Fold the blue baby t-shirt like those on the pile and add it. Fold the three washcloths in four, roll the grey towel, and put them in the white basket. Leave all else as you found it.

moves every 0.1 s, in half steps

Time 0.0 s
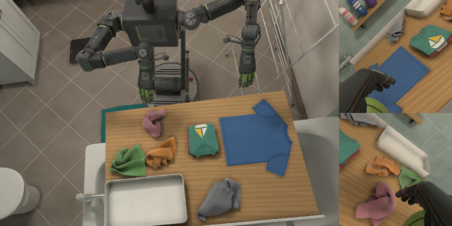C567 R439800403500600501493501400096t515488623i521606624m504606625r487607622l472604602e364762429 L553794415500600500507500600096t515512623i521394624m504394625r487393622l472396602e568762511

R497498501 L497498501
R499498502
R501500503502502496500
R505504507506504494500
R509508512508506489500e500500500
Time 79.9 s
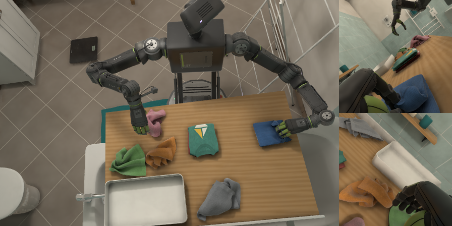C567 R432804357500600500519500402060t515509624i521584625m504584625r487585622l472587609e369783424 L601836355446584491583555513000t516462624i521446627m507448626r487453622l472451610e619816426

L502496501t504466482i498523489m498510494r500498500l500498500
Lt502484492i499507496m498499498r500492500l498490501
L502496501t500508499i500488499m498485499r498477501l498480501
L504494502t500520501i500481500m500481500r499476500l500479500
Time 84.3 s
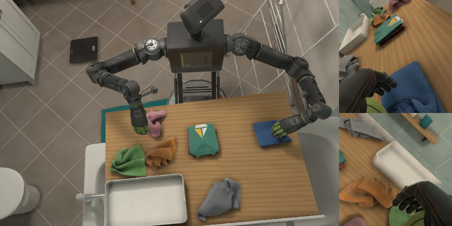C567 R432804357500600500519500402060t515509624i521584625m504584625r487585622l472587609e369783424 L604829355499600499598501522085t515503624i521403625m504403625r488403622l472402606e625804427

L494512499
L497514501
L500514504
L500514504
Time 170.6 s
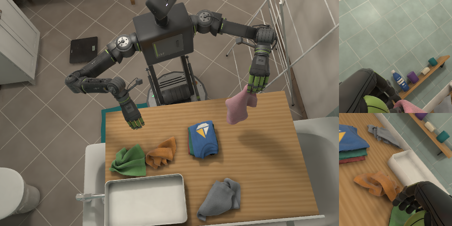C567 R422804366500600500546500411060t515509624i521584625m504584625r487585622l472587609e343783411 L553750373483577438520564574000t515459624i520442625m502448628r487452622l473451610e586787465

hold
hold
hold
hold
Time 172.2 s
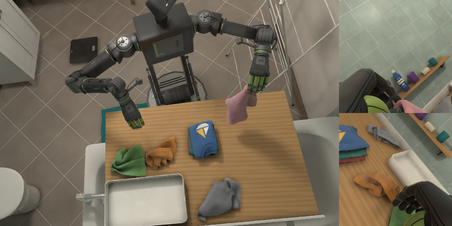C567 R422804366500600500546500411060t515509624i521584625m504584625r487585622l472587609e343783411 L553750373483577438520564574000t515459624i520442625m502448628r487452622l473451610e586787465

hold
hold
hold
hold
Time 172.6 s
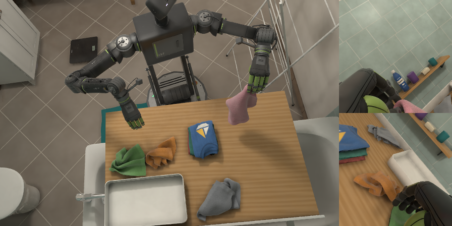C567 R422804366500600500546500411060t515509624i521584625m504584625r487585622l472587609e343783411 L553750373483577438520564574000t515459624i520442625m502448628r487452622l473451610e586787465

hold
hold
hold
hold
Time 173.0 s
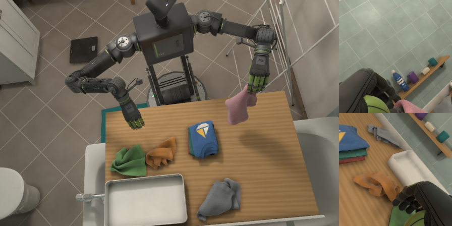C567 R422804366500600500546500411060t515509624i521584625m504584625r487585622l472587609e343783411 L553750373483577438520564574000t515459624i520442625m502448628r487452622l473451610e586787465

hold
hold
hold
hold
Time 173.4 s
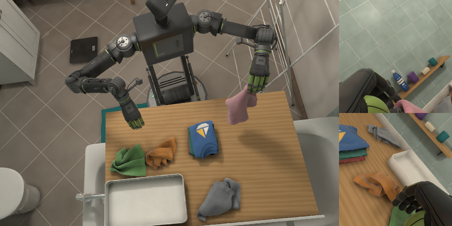C567 R422804366500600500546500411060t515509624i521584625m504584625r487585622l472587609e343783411 L553750373483577438520564574000t515459624i520442625m502448628r487452622l473451610e586787465

hold
hold
hold
hold
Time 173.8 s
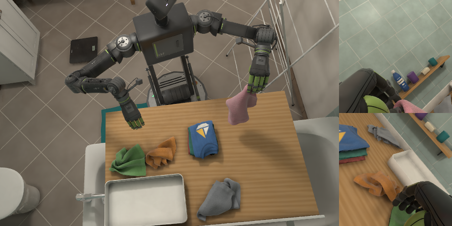C567 R422804366500600500546500411060t515509624i521584625m504584625r487585622l472587609e343783411 L553750373483577438520564574000t515459624i520442625m502448628r487452622l473451610e586787465

hold
hold
hold
hold
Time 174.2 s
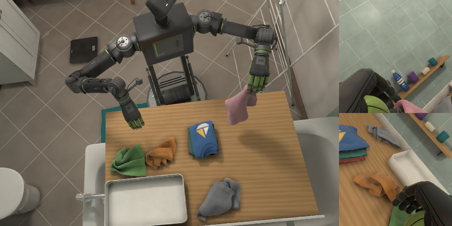C567 R422804366500600500546500411060t515509624i521584625m504584625r487585622l472587609e343783411 L553750373483577438520564574000t515459624i520442625m502448628r487452622l473451610e586787465

hold
L500496509 B501501498
L499496515500498500500 B503503495
L500498521500496500500 B506504492
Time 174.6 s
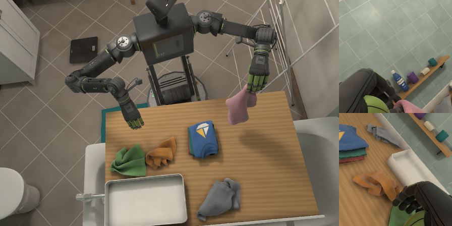C567 R422804366500600500546500411060t515509624i521584625m504584625r487585622l472587609e343783412 L552750374483577438520564574000t515459624i520442625m502448628r487452622l473451610e587786465

L503500520499496502500 B507505491
L503500515 B505504493
L499498511500498500500 B503502496
Le502492508
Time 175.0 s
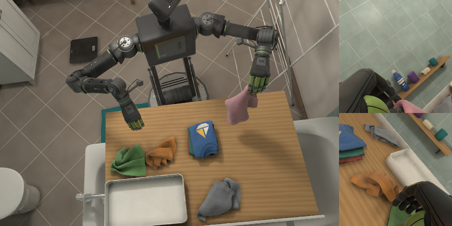C567 R422804365500600500544500410060t515509624i521584625m504584625r487585622l472587609e344783412 L553751373483576438520564574000t515459624i520442625m502448628r487452622l473451610e589787464

L493494508
L497498505 B500501499
R499500502 L500500504
L503498504 B501501498
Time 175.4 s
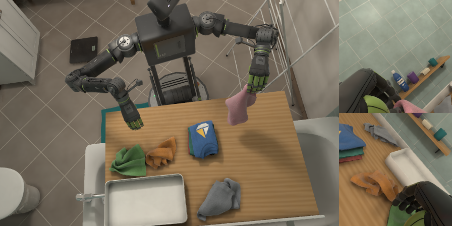C567 R422804365500600500544500410060t515509624i521584625m504584625r487585622l472587609e343782413 L552750373483577438520564574000t515459624i520442625m502448628r487452622l473451610e590786465

L501498507
L498498508 B502501498
L497496510498498499500 B503502497
L499496511 B503502496
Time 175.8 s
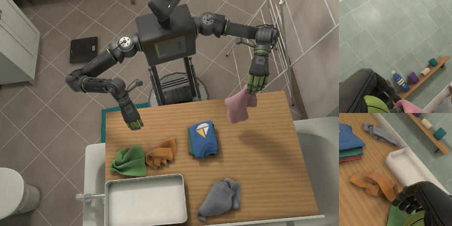C567 R422804364500600500543500410060t515509624i521584625m504584625r487585622l472587609e344782413 L552750373483576438520565574000t515459624i520442625m502448628r487452622l473451610e591786464

L501498510500498500500 B502502496
L501498512 B502502496
L500496513500498500500 B503502496
L500498513 B503502496
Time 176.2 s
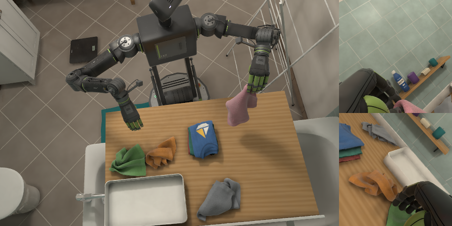C567 R421804364500600500542500409060t515509624i521584625m504584625r487585622l472587609e344782413 L552750373483576438520565574000t515459624i520442625m502448628r487452622l473451610e592785464

L498498512500498500500 B503503496
L500498513 B504503495
L500498516500498500500 B504503494
L499498515 B504503494
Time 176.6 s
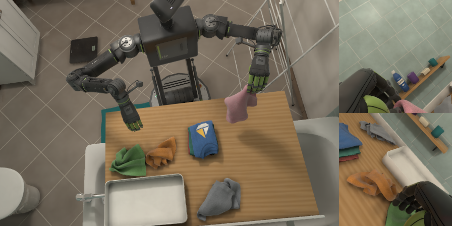C567 R421804363500600500540500409060t515509624i521584625m504584625r487585622l472587609e344782414 L552750373483577438520564574000t515459624i520442625m502448628r487452622l473451610e594785463

L499498515500498500500 B504503495
L500498516 B504503495
L500496516500498500500 B504503494
L499496518500496500500 B504503494
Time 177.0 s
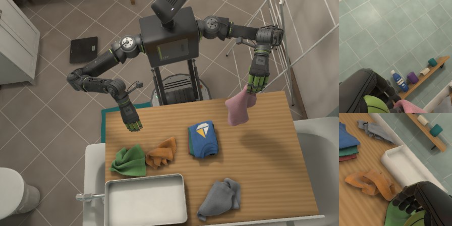C567 R421804363500600500539500408060t515509624i521584625m504584625r487585622l472587609e345782414 L552750373483577438520564574000t515459624i520442625m502448628r487452622l473451610e596785462

L499498518 B504503494
L500498516500498500500 B504503494
L499496518500498500500 B504504494
L499496518 B504504494
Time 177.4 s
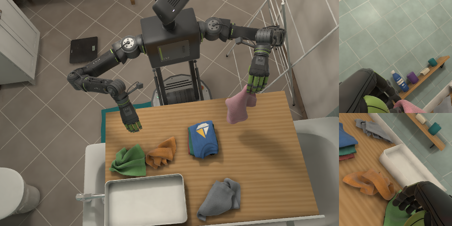C567 R420804362500600500537500407060t515509624i521584625m504584625r487585622l472587609e346782415 L552750373483577438520564574000t515459624i520442625m502448628r487452622l473451610e598784461

L501498519500498500500 B504503494
L499498518500496500500 B504503494
L498498517 B504503494
L500498516498498499500 B504503494
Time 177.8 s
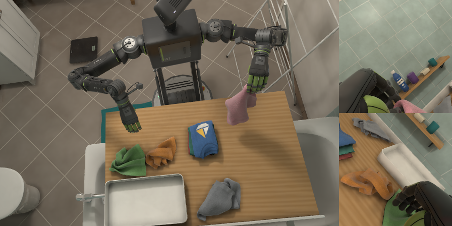C567 R420804361500600500535500406060t515509624i521584625m504584625r487585622l472587609e346782416 L552750373483577438520564574000t515459624i520442625m502448628r487452622l473451610e601783460

L500498516500498500500 B504503495
L499498515500498500500 B504503495
L499496515 B504503495
L499496515500498500500 B504503495
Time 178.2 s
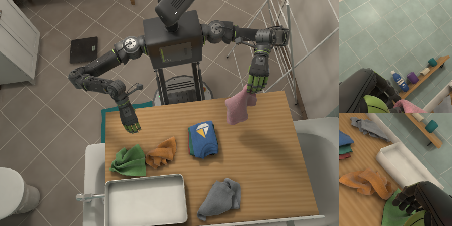C567 R420804360500600500534500406060t515509624i521584625m504584625r487585622l472587609e347782416 L552750373483577438520564574000t515459624i520442625m502448628r487452622l473451610e602783460

L500498513 B503503495
L500498513500498500500 B503502495
L500496513 B503502496
L498496512500498500500 B503502497
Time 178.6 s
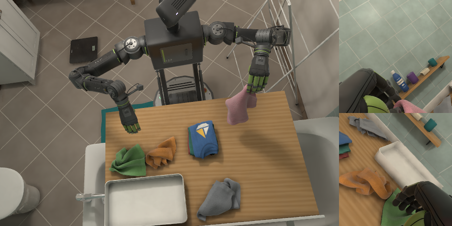C567 R419804360500600500533500405060t515509624i521584625m504584625r487585622l472587609e347782417 L552750373483577438520564574000t515459624i520442625m502448628r487452622l473451610e604782459

L499498511 B502502497
L499498511 B502502497
L499498511 B502502497
L500498509497498501500 B502501497
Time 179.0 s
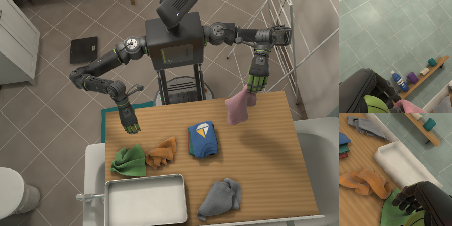C567 R419804360500600500532500405060t515509624i521584625m504584625r487585622l472587609e348782417 L552750373483577438520564574000t515459624i520442625m502448628r487452622l473451610e605782459

L499498506 B501501498
L499496506 B501501498
hold
L500498504
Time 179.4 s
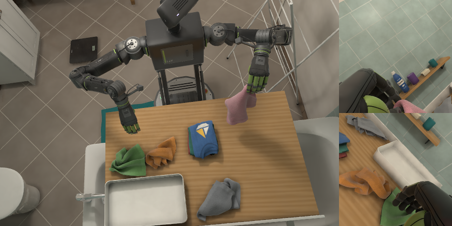C567 R419804359500600500531500405060t515509624i521584625m504584625r487585622l472587609e348782418 L552750373483576438520565573000t515459624i520442625m502448628r487452622l473451610e606781459

hold
L499498506 B501501499
L499496511500498500500 B502501498
L500498513 B503502496
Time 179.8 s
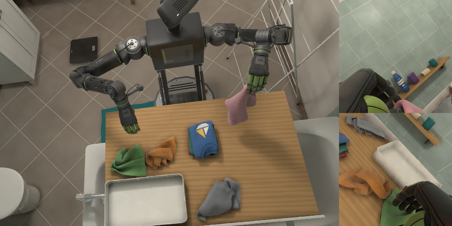C567 R419804359500600500531500405060t515509624i521584625m504584625r487585622l472587609e348782418 L552750373483576438520565574000t515459624i520442625m502448628r487452622l473451610e606781459

L500498516500498500500 B504503494
L500498521500496500500 B506505492
L500498525500496500500 B507505490
L501498528500496500500e502494526 B507506489
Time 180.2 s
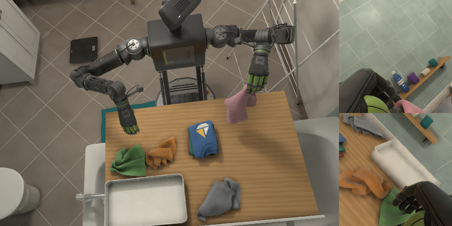C567 R418804358500600500528500404060t515509624i521584625m504584625r487585622l472587609e349782418 L552750373483576438520565574000t515459624i520442625m502448628r487452622l473451610e608779459

L501498528500496500500 B508506489
L498498529500496500500 B508506489
L499496527500496500500 B507505490
L498498524500496500500 B506505491
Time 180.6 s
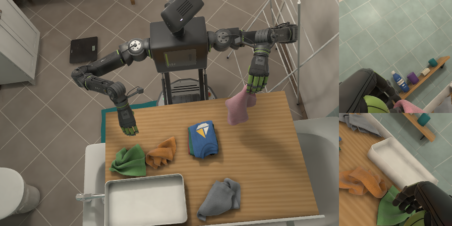C567 R418804357500600500525500403060t515509624i521584625m504584625r487585622l472587609e350783419 L552750373483576438520565574000t515459624i520442625m502448628r487452622l473451610e611777459

L498498524e500492525 B506505492
L498496520500498500500e499498515 B505504493
L501498512 B503502495
L499498506
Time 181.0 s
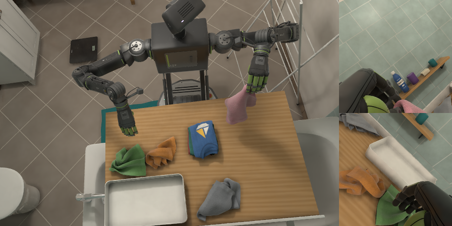C567 R417804356500600500523500403060t515509624i521584625m504584625r487585622l472587609e351783420 L551750373483576438520565574000t515459624i520442625m502448628r487452622l473451610e612776459

L499498502
hold
hold
hold
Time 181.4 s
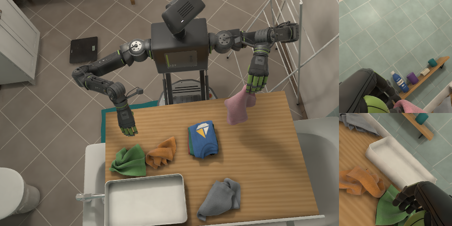C567 R417804356500600500524500403060t515509624i521584625m504584625r487585622l472587609e351783420 L551750373483576438520564574000t515459624i520442625m502448628r487452622l473451610e612776459

hold
hold
hold
hold
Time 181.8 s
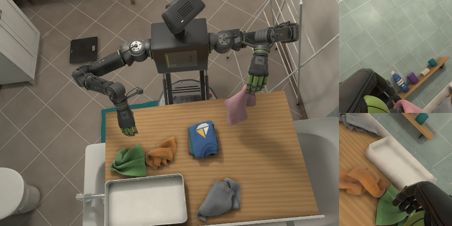C567 R417804356500600500524500403060t515509624i521584625m504584625r487585622l472587609e351783420 L551750373483576438520564574000t515459624i520442625m502448628r487452622l473451610e612776459

hold
hold
hold
hold
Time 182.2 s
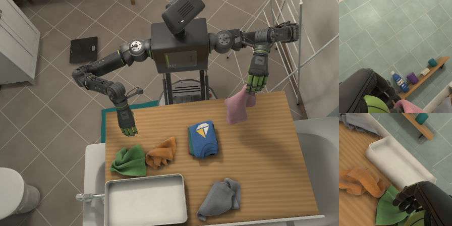C567 R417804356500600500524500403060t515509624i521584625m504584625r487585622l472587609e351783420 L551750373483576438520564574000t515459624i520442625m502448628r487452622l473451610e612776459

hold
hold
hold
hold
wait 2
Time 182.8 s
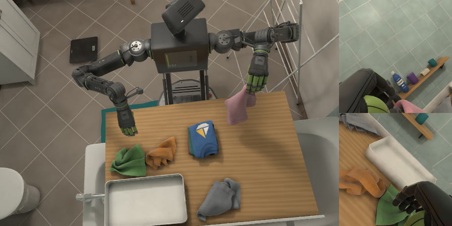C567 R417804356500600500524500403060t515509624i521584625m504584625r487585622l472587609e351783420 L551750373483576438520564574000t515459624i520442625m502448628r487452622l473451610e612776459

hold
hold
hold
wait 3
L504498502 B500499500
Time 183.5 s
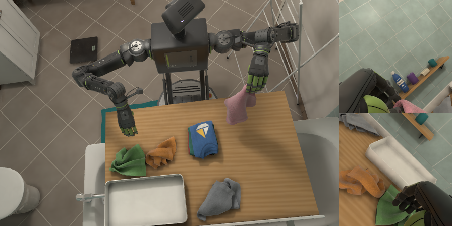C567 R417804356500600500524500403060t515509624i521584625m504584625r487585622l472587609e351783420 L551750373483576438520565574000t515459624i520442625m502448628r487452622l473451610e612776459

L508498502 B500497500
L512498502 B500494500
L514498503 B500492500
L516496504 B500490500
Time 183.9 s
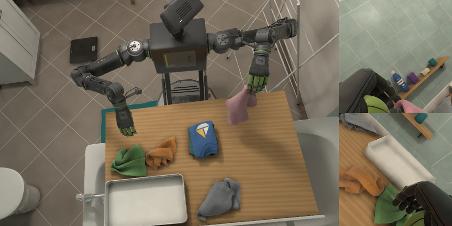C567 R414804356500600500524500403060t515509624i521584625m504584625r487585622l472587609e349783420 L552750373483576438520564574000t515459624i520442625m502448628r487452622l473451610e609774464

L521496502 B500488501
L524498502 B500487501
L526498503 B500486500
L530498503 B500485500
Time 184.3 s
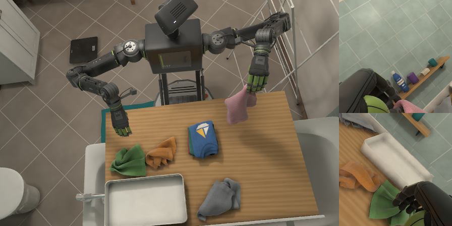C567 R409804356500600500524500403060t515509624i521584625m504584625r487585622l472587609e343783419 L552750373483576438520565574000t515459624i520442625m502448628r487452622l473451610e602772471

L531498501 B500485501
L529498502 B501485501
L527498501 B501485500
L528500499 B500486500
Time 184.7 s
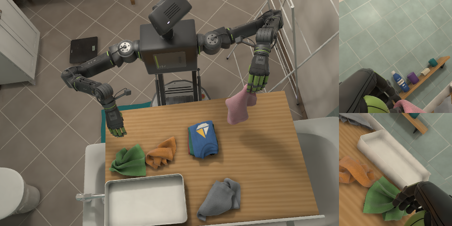C567 R402804356500600500524500403060t515509624i521584625m504584625r487585622l472587609e336783418 L552750373483576438520565574000t515459624i520442625m502448628r487452622l473451610e594772476

L523500499 B500488500
L521498502 B500490500
L520498502 B500491500
L515500501 B500493501
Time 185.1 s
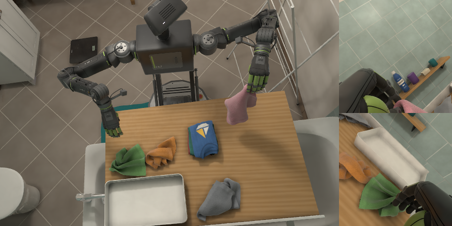C567 R398804356500600500524500403060t515509624i521584625m504584625r487585622l472587609e332783418 L552750373483576438520565574000t515459624i520442625m502448628r487452622l473451610e589772478

L509500500 B500496501
hold
hold
hold
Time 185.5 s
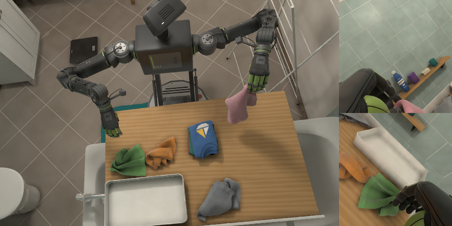C567 R397804355500600500524500403060t515509624i521584625m504584625r487585622l472587609e331783418 L552750374483576437520565574000t515459624i520442625m502448628r487452622l473451610e588772479

hold
hold
hold
hold
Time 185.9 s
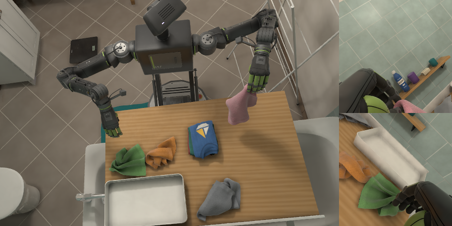C567 R397804355500600500524500403060t515509624i521584625m504584625r487585622l472587609e331783418 L552750374483576438520565574000t515459624i520442625m502448628r487452622l473451610e588772479

hold
hold
hold
hold
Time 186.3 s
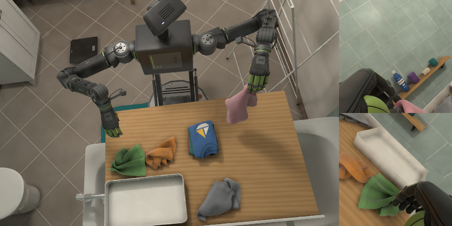C567 R397804355500600500524500403060t515509624i521584625m504584625r487585622l472587609e331783418 L552750374483576438520565574000t515459624i520442625m502448628r487452622l473451610e588772479

hold
hold
hold
hold
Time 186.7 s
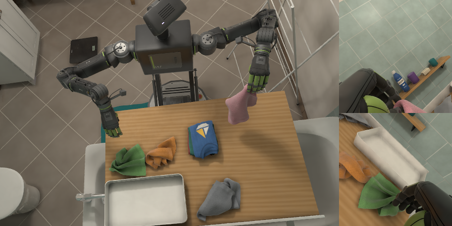C567 R397804355500600500524500403060t515509624i521584625m504584625r487585622l472587609e331783418 L552750374483576438520565574000t515459624i520442625m502448628r487452622l473451610e588772479

hold
hold
hold
hold
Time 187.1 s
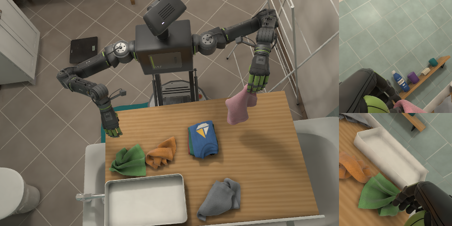C567 R397804355500600500524500403060t515509624i521584625m504584625r487585622l472587609e331783418 L552750374483576438520565574000t515459624i520442625m502448628r487452622l473451610e588772479

hold
hold
hold
hold
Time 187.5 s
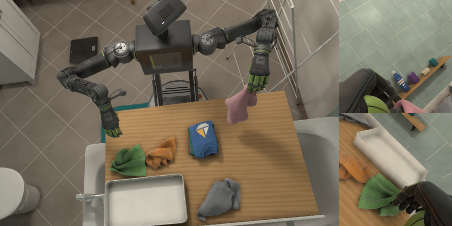C567 R397804355500600500524500403060t515509624i521584625m504584625r487585622l472587609e331783418 L552750374483576438520565574000t515459624i520442625m502448628r487452622l473451610e588772479

hold
hold
hold
hold
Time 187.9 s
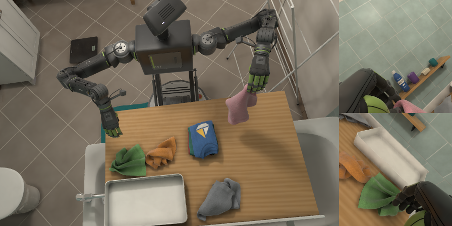C567 R397804355500600500524500403060t515509624i521584625m504584625r487585622l472587609e331783418 L552750374483576438520565574000t515459624i520442625m502448628r487452622l473451610e588772479

hold
hold
hold
hold
hold
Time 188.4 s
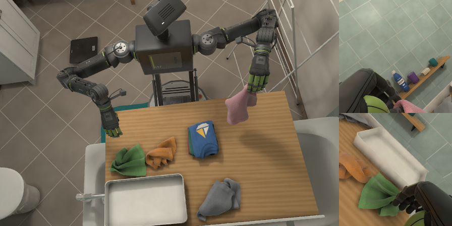C567 R397804355500600500524500403060t515509624i521584625m504584625r487585622l472587609e331783418 L552750374483576438520565574000t515459624i520442625m502448628r487452622l473451610e588772479

hold
hold
R528494499498486499500t500503500i500497500m500498500r500498500l500497500 L494502499504512497500
R558490497496472498500t500513500i500488500m500488500r500488500l500488500 L488508496510524494500
R573488496496468498500t500512500l500488500 L488510493511528492500
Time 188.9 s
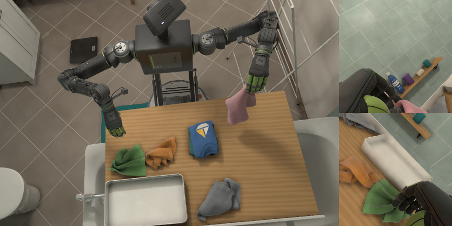C567 R403803355501600498534498406052t515513624i521580625m504581625r487582622l472582609e333784414 L551751374479579442528562574000t515459624i520442625m502448628r487452622l473451610e589773475

R573488496496468498500t500505500i500498500m500499500r500494500l500495500 L488510493511528492500
R570488497496468498500t501517496i500492498m500497499r500497500l500498500 L487510495511528492500
R567488498497468496500t500504499i500497500m500498500l500499500 L486508497511528492500
R567488498497468496500t501516496i500489498m500493499 L485508499511528492500
